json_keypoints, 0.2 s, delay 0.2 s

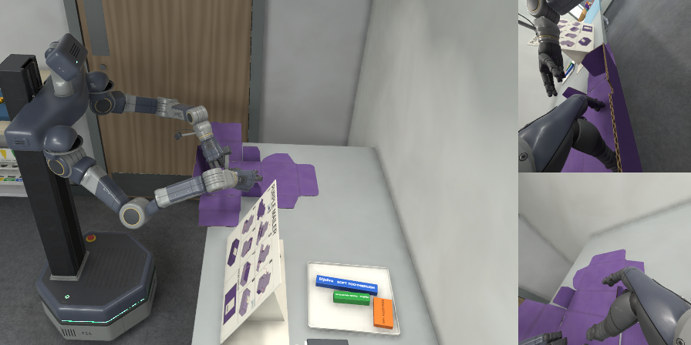R 680 -111 917, -11 87 -47, 98 3 -18, 87, tips 15 -5 124, 23 95 127, 6 99 125, -10 40 66, -22 39 59. L 567 29 813, 28 6 -96, -33 94 -3, 96, tips 15 16 120, 24 -106 124, 6 -107 125, -10 -40 66, -22 -40 59. Base. Camera 711 -1566 2001, 2 80 -60, 100 1 4
{"right": {"points": [694.1, -215.4, 973.6, 628.0, -112.4, 926.0, 732.8, -109.0, 907.2], "thumb": [15.2, -4.8, 124.5], "index": [23.3, 94.8, 127.4], "middle": [6.2, 98.7, 125.1], "ring": [-9.6, 39.9, 66.2], "little": [-21.6, 39.5, 59.2]}, "left": {"points": [533.9, 21.6, 928.1, 547.9, 83.7, 811.0, 586.3, -25.7, 815.0], "thumb": [14.8, 15.8, 120.5], "index": [23.9, -106.1, 124.1], "middle": [6.4, -106.7, 125.2], "ring": [-9.7, -40.4, 65.6], "little": [-21.7, -39.6, 59.1]}, "base": [0.0, 0.0, 0.000]}

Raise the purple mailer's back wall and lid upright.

{"right": {"points": [713.4, -212.1, 909.6, 648.8, -102.8, 874.8, 755.5, -99.4, 856.1], "thumb": [15.3, -5.1, 124.5], "index": [23.5, 99.5, 125.8], "middle": [6.2, 99.0, 125.1], "ring": [-10.5, 39.9, 66.2], "little": [-21.5, 39.5, 59.3]}, "left": {"points": [535.8, 19.3, 918.8, 547.6, 84.8, 803.3, 586.2, -24.6, 803.5], "thumb": [16.2, 16.0, 120.5], "index": [26.9, -111.8, 121.0], "middle": [6.5, -106.5, 125.8], "ring": [-9.7, -40.4, 65.1], "little": [-21.5, -39.6, 59.2]}, "base": [0.0, 0.1, 0.000]}
